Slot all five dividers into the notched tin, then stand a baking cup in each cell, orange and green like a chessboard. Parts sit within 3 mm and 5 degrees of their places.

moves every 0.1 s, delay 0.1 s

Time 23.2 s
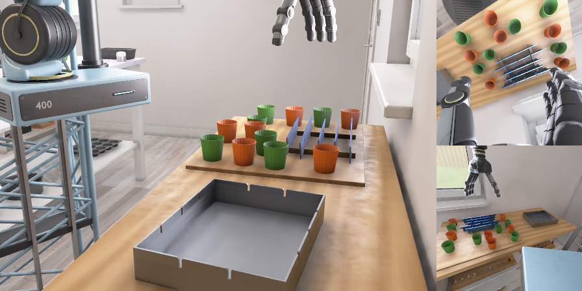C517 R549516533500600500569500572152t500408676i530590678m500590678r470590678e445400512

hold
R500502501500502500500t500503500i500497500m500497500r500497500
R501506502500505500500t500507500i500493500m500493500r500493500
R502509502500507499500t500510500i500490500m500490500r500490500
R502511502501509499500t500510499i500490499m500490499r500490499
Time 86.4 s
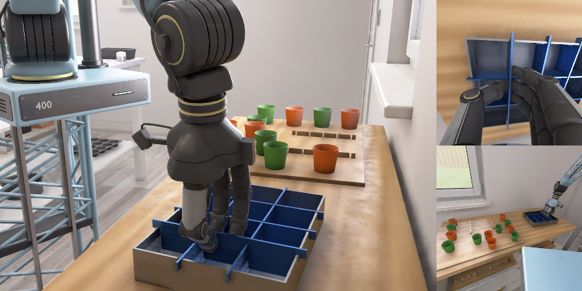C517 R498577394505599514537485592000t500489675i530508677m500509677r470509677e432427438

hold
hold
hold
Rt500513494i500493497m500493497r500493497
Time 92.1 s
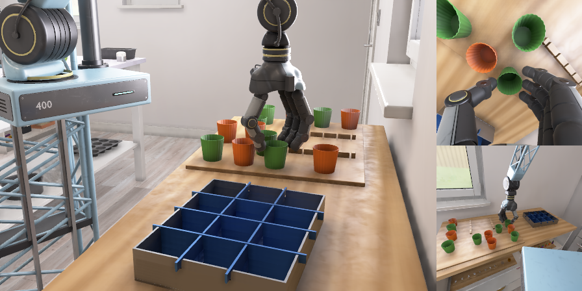C517 R531571494502600501592498540050t500463676i530534678m500537678r470534678e460410501

R498458496
R493457485m500494499
R484469468
R477486453
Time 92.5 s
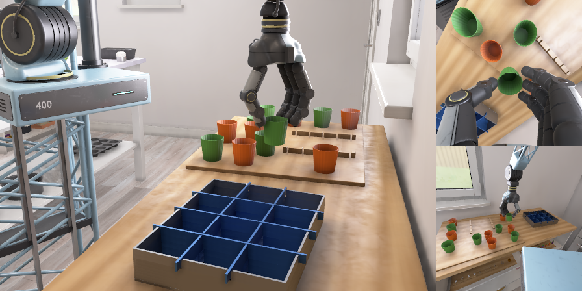C517 R529556490503600501592497540049t500464676i530532678m500537678r470532678e449404502

R475497446
R475501446
R475503447
R474503447
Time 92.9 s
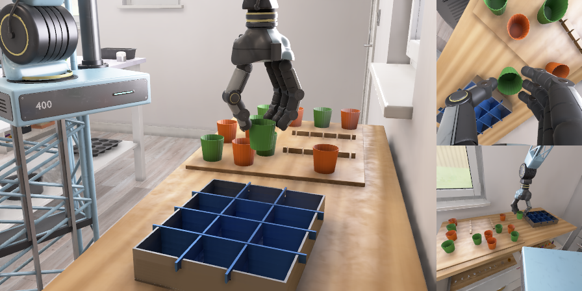C517 R520554469502600501592497540049t500464676i530532678m500537678r470532678e442402495

R474503447e494501483
R474502447e494502483
R475502447
R474502446
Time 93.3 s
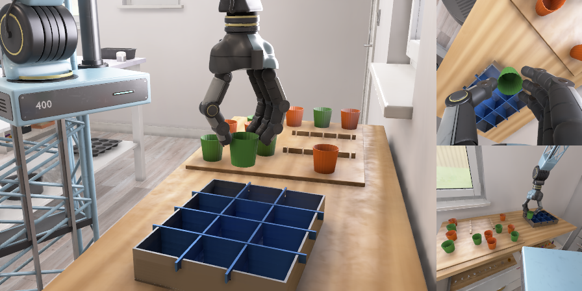C517 R509555447502600502592497540049t500464676i530532678m500537678r470532678e439402488

R475502446
R475503447
R475503447
R474502447
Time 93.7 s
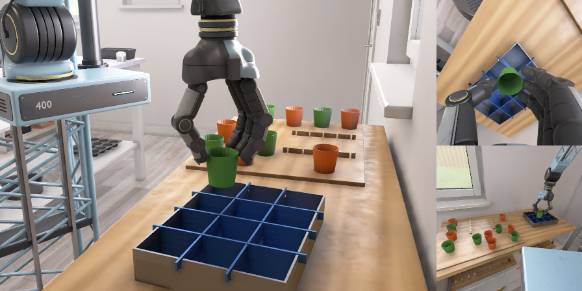C517 R501556428502600502592497540049t500464676i530532678m500537678r470532678e436404478

R474502447
R474502447
R475502447
R478502454
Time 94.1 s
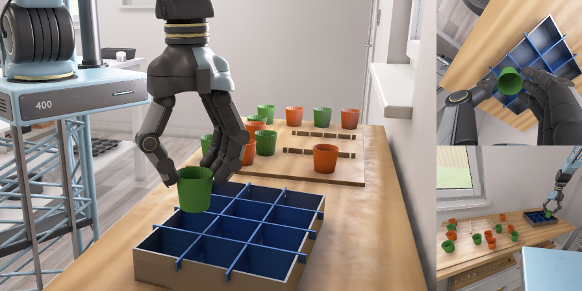C517 R490557404502600502592497540049t500464676i530532678m500537678r470532678e434407468

R483502464
R489501478
R495500490
hold
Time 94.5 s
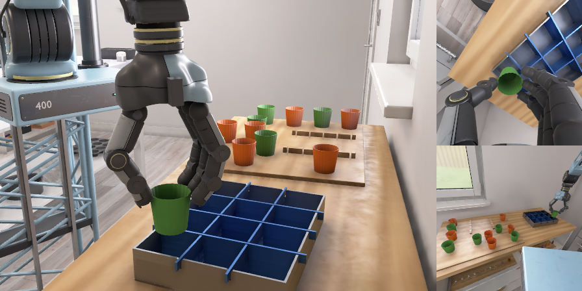C517 R483558390502600502592497539049t500464676i530532678m500537678r470532678e431411460

hold
hold
hold
R500510501
R500521501
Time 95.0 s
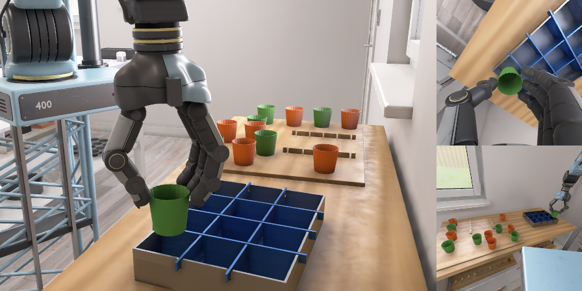C517 R483558390502600501592498539049t500464676i530532678m500537678r470532678e431411459

R500528500
R500526500
R499521501e510509492
R499516501t500503499m500496499
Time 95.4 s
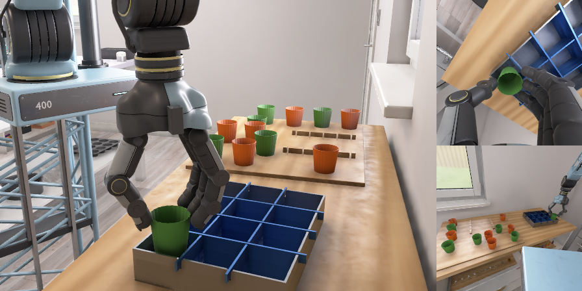C517 R483567390502600501592498539049t500464676i530532678m500537678r470532678e434415455

R500509500t500501500m500499500
Rt500499500m500501500
Ri500501500r500501500
Rt500499500i500502500m500501500r500502500
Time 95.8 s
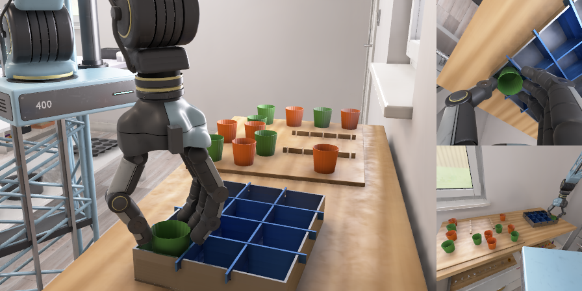C517 R483572391502600501592498539050t500464676i530532678m500537679r470532678e437417453

Rt500498500m500501500
Rt500496500i500504500m500503500r500504500
Rt500493500i500508500m500506500r500508500
Rt500493500i500509500r500509500
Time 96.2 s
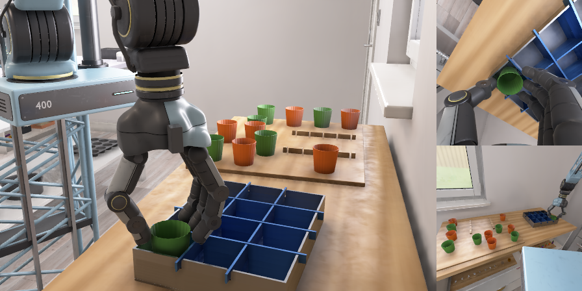C517 R483572390502600501592498539054t500462676i530534678m500539679r470534678e436417453

hold
Rm500500499
Rt500498500
hold
hold
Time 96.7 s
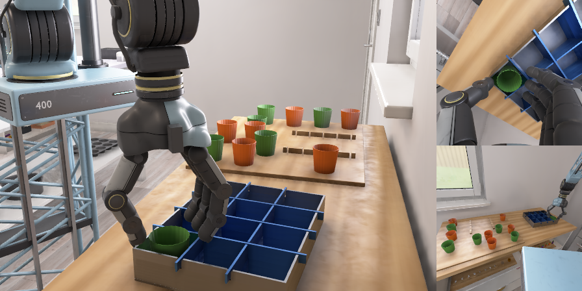C517 R483571391502600501592498539064t500456676i530543678m500544678r470542678e436417453

R500488501
R503477504
R513472517
R525479531
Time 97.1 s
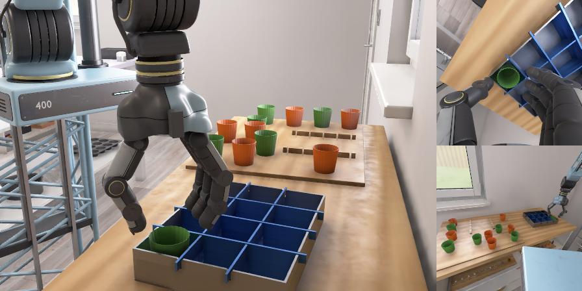C517 R484566392502600501592498539064t500455676i530543678m500543678r470543678e435414456

R533489541
R535496545
R536501546
R537501546
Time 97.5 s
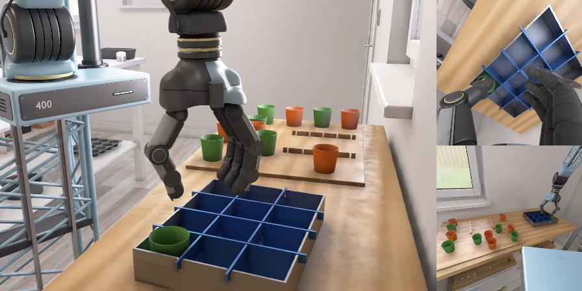C517 R497561408502600501592498539064t500455676i530543678m500543678r470543678e438410466

R537501547
R536501546
R536501546
R536501546
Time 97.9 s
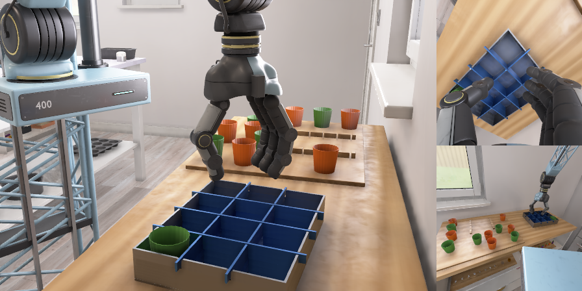C517 R511562427502600501592498539064t500455676i530543678m500543678r470543678e444409474

R536501546
R536501545
R537501545e520504521
R537500546
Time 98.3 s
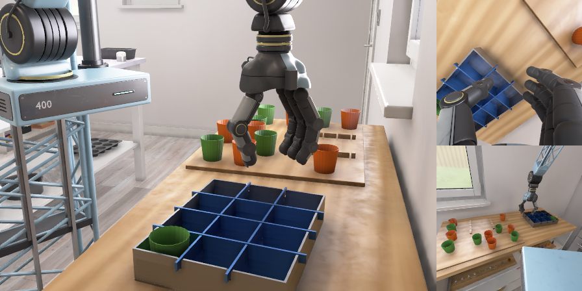C517 R526562446502600501592498539064t500455676i530543678m500543678r470543678e451410481

R536500546
R536501546
R536501545
R536501546
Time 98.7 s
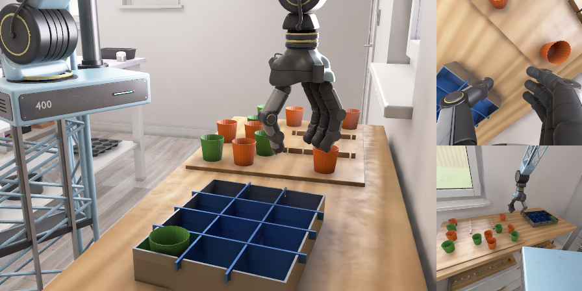C517 R540563465502600501592498539064t500455676i530543678m500543678r470543678e459412490

R536500545
R534501543
R528501536
R520501527
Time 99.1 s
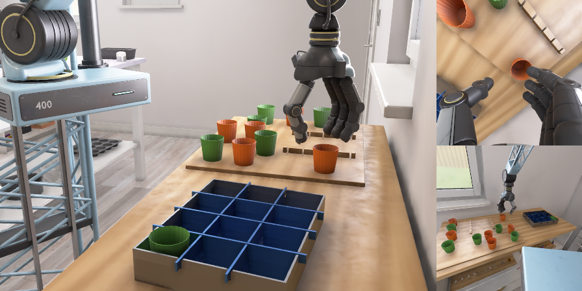C517 R554563483502600501592498539064t500455676i530543678m500543678r470543678e467416498

R510500514
hold
hold
R500499499
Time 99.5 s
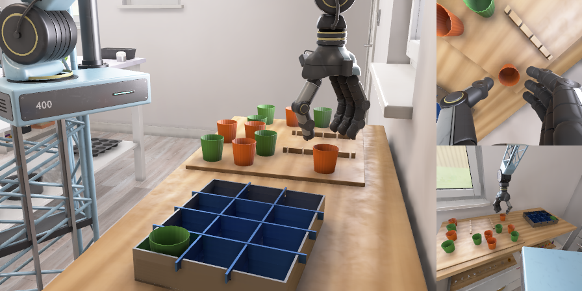C517 R558563488502600501592498539064t500455676i530543678m500543678r470543678e471417501

hold
R500503500
R500510500
R500516500
R500517500
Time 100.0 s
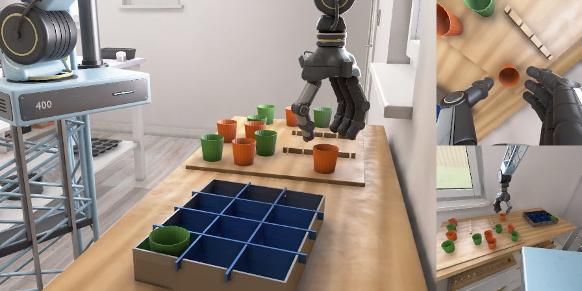C517 R558565488502600501592498539064t500455676i530543678m500543678r470543678e471418500

R499515500t500504500i500497500m500497500r500497500
R500513500t500507500i500493500m500493500r500493500
R500510500t500510500i500490500m500490500r500490500
Rt500502500i500499500m500499500r500499500
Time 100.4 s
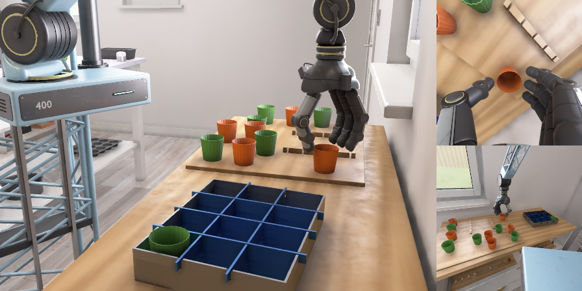C517 R558571488502600501592498539060t500457676i530540678m500541678r470540678e474421500

R499501500t500505499i500498500m500499500r500498500
Ri500499500m500499500
Rt500504499m500497500r500498500
Rr500498500
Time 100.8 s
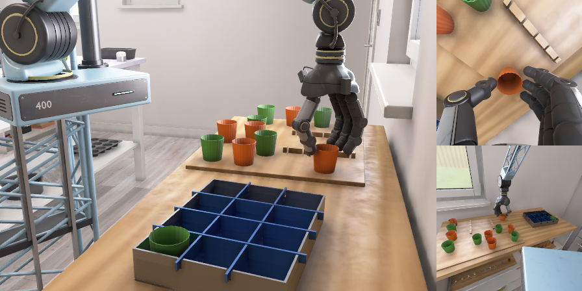C517 R558572488502600501592498539052t500462676i530537678m500538678r470537678e475422499

Rt500503500i500498500m500497500
R500498500
R500490500t500503500m500496500r500499500
R500480499
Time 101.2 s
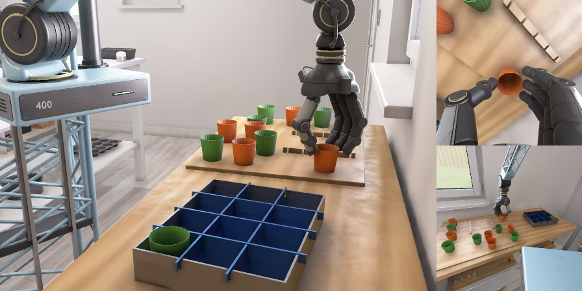C517 R558572488502600501592498539050t500464676i530534678m500537678r470534678e475421499

R499466499i500499500m500495499r500499500e484485507
R497458496t500503500r500499500
R486462485
R474474470t500504499r500499500
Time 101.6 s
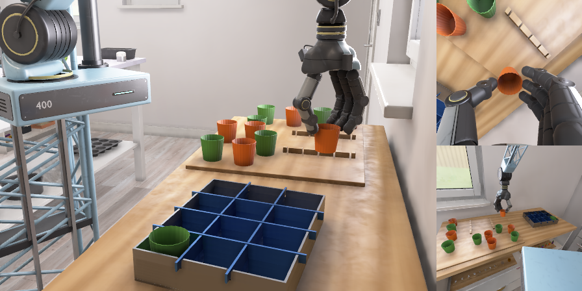C517 R558560488502600501592497540049t500464676i530533678m500537678r470534678e469416501

R466488459
R464497457
R463502457
R463503457
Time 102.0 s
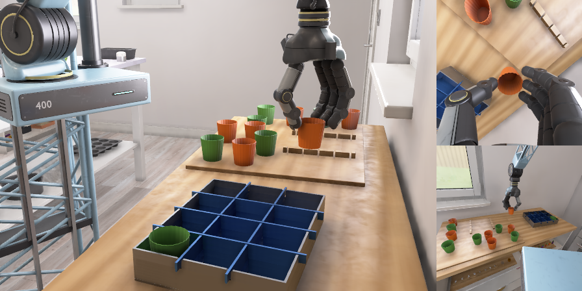C517 R544554472502600501592497540049t500465676i530533678m500537678r470533678e459410496

R463502457
R463502458
R463502458
R463502457
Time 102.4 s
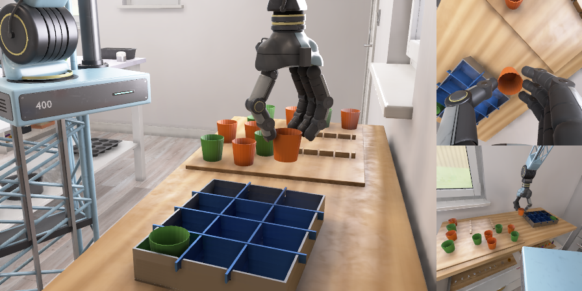C517 R530555454502600501592497540049t500465676i530533678m500537678r470533678e451407489

R463503457
R464503457
R463502458
R463502458e488500486
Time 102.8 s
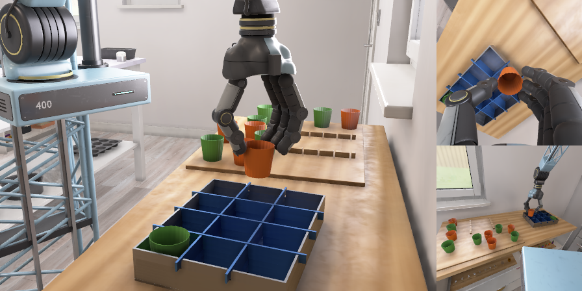C517 R515556436502600501592497540049t500465676i530533678m500537678r470533678e444406482

R463502458
R464502458
R464502458
R465502460
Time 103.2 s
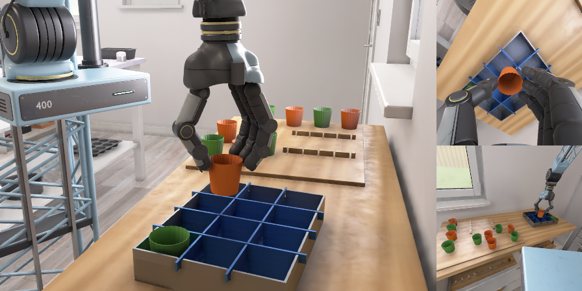C517 R500557419502600501592497540049t500465676i530533678m500537678r470533678e439406475

R472502467
R480501476
R489501488
hold
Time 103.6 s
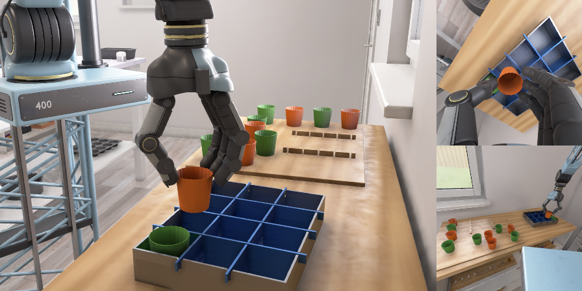C517 R490557407502600502592497540049t500465676i530533678m500537678r470533678e435407469

hold
hold
hold
R500510500
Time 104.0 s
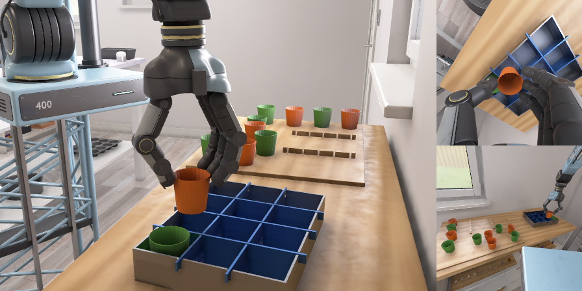C517 R490558406502600501592498540049t500465676i530533678m500537678r470533678e434407469

R500521500
R500528500
R500526500
R500522501
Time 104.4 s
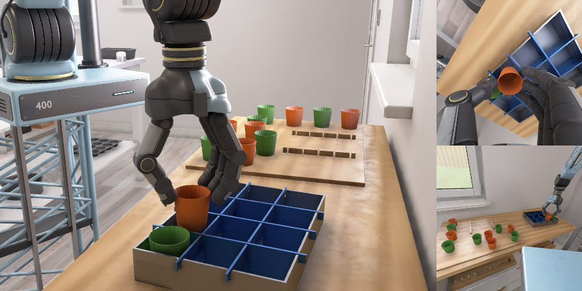C517 R490566406502600501592498539049t500465676i530533678m500537678r470533678e437410465

R500517501t500502500i500499500
R500509501t500501500i500499500m500498500
Rt500499500i500501500m500501500
Rr500501500
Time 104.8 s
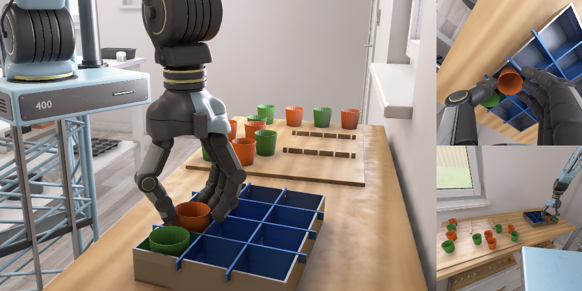C517 R490572407502600501592498539049t500464676i530532678m500537678r470533678e440413462

Rt500499500i500502500m500501500r500502500
Rt500499500i500502500m500501500
Rt500497500i500504500m500503500r500504500
Rt500493500i500508500m500506500r500507500
Rt500492500i500508500m500506500r500508500
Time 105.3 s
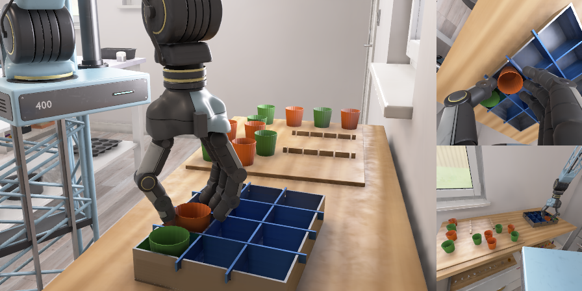C517 R490571407502600501592498539055t500462676i530536678m500540678r470536678e440413462

Rm500504500
Rm500501500
Rm500499500
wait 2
R500489500
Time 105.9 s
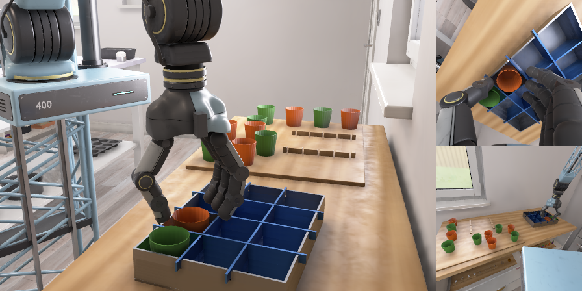C517 R490571407502600501592498539065t500455676i530542678m500544678r470542678e440413462

R501478503
R506472517
R512478535
R518487547
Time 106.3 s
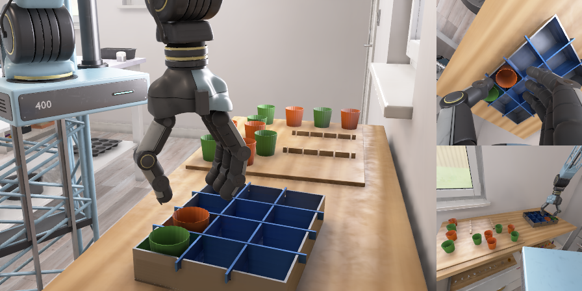C517 R491563411502600501592497539065t500455676i530542678m500544678r470543678e437409466

R519496552
R519500553e508492528
R519501554
R519501554
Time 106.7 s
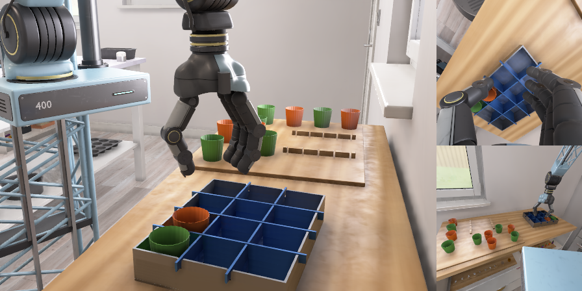C517 R498561432502600501592498539065t500455676i530542678m500544678r470543678e438405478

R519501554
R519501553
R519501554
R519501553
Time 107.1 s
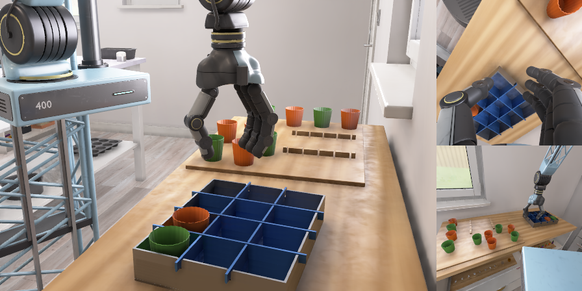C517 R505562451502600501592498539065t500455676i530542678m500544678r470543678e441403488

R519501553
R519500553
R519500554
R519501554
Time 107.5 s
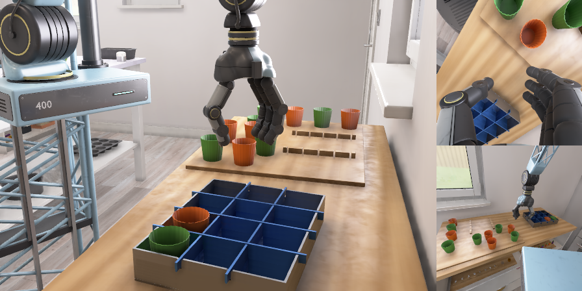C517 R513562476502600501592498539065t500455676i530542678m500544678r470543678e444402497

R519501554
R519501553
R519500553
R519501552
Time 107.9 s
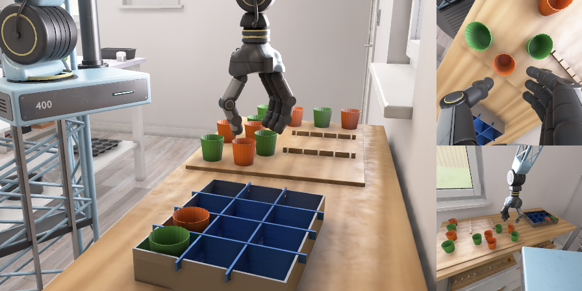C517 R520563498502600501592498539065t500455676i530542678m500544678r470543678e447402506

R518501550
R514501541e510504519
R510500530
R506500516
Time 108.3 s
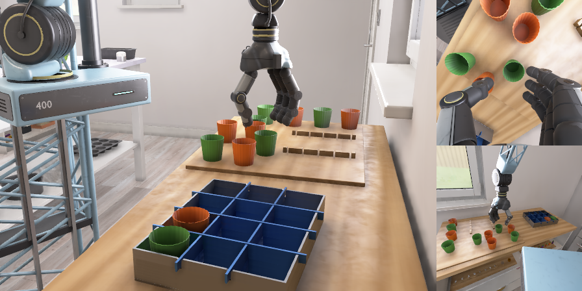C517 R527563516502600501592498539065t500455676i530543678m500544678r470543678e452404514

hold
hold
hold
hold
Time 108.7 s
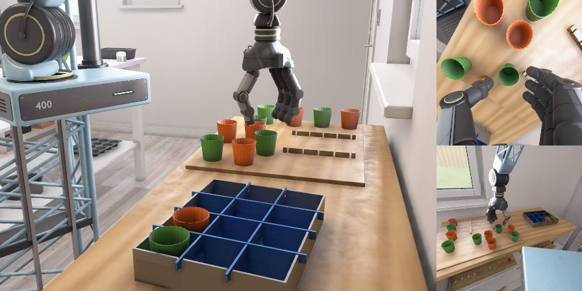C517 R528563519502600501592498540065t500455676i530543678m500544678r470543678e453404516

R499506500
R499513500
R499518500
R499517499t500502500i500498500m500498500r500499500
R499515499t500505500i500495500m500494500r500495500
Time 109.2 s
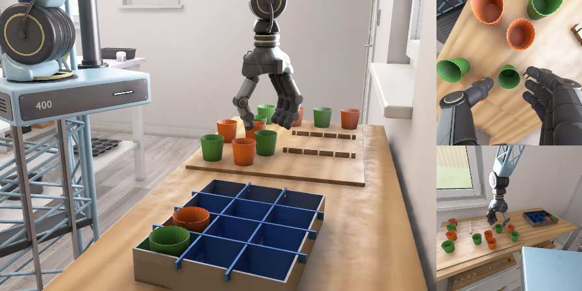C517 R528567519502600501592498540065t500455676i530543678m500544678r470543678e456406516

R499512499t500509500i500491500m500491500r500492500
R500507500t500506500i500495500m500494500r500490500
R500502500t500505500i500495500m500494500r500495500
Rt500501500i500499500m500499499r500501500
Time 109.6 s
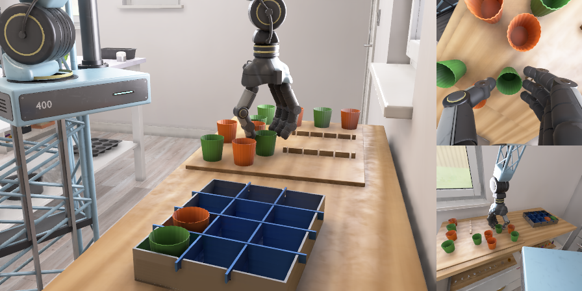C517 R527572519502600501592498539052t500461676i530536678m500537679r470536678e460408515

Rt500503499i500499500m500497499r500501500
Rt500504499i500499500
Ri500498500r500498500
Rm500496500
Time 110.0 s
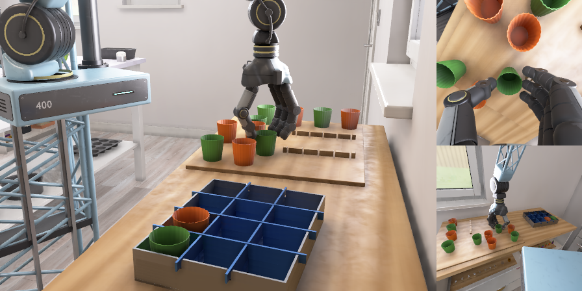C517 R527572519502600501592498540050t500462676i530535678m500536678r470535678e459408515

R500494500
R500485500
R499471499t500504500
R498458497
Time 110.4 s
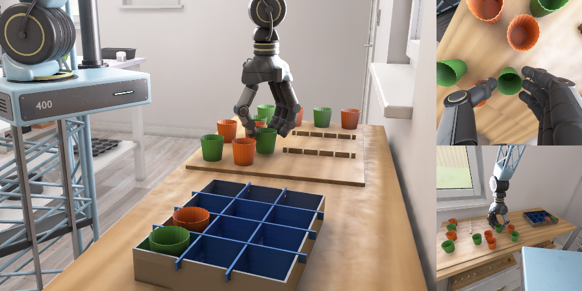C517 R527570519502600501592498540050t500463675i530533678m500536679r470533678e457407515

R495457485
R488470467i500499500m500494499r500499500
R483486451
R481497444
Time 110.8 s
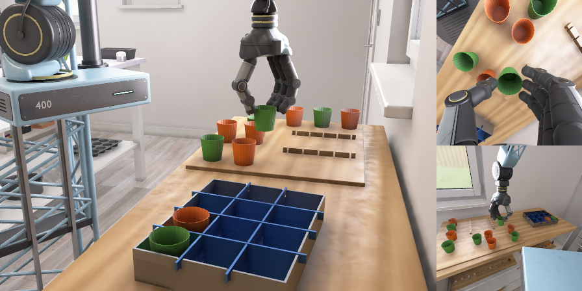C517 R525555513503600501592497540050t500464676i530533678m500537679r470533678e445400513

R481501444
R481503444
R480503444
R480503444
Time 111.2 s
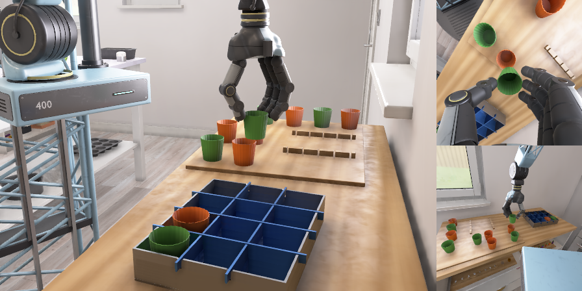C517 R518554490502600502592497540050t500464676i530532678m500536679r470533678e440399505

R480503444
R481503444
R481503444e499503482
R481503445
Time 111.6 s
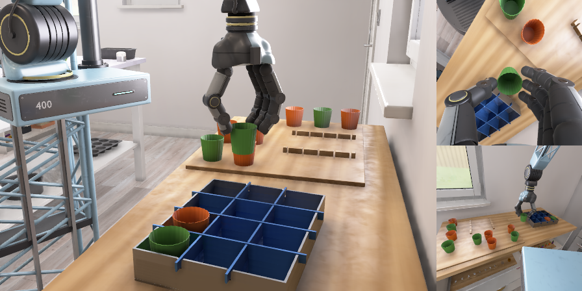C517 R511555467502600502592497540049t500464676i530532678m500536679r470533678e438400497

R481503445
R480502444
R480502444
R481503446
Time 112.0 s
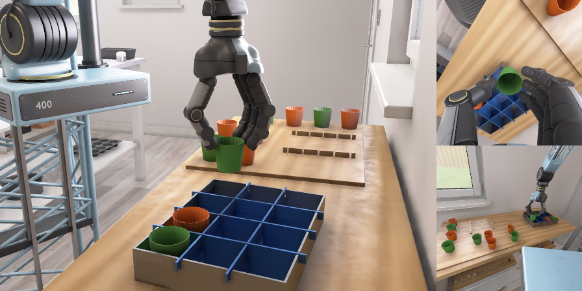C517 R503557444502600502592497540049t500464676i530532678m500536679r470533678e438401488

R484503452
R487502462
R491501476
hold
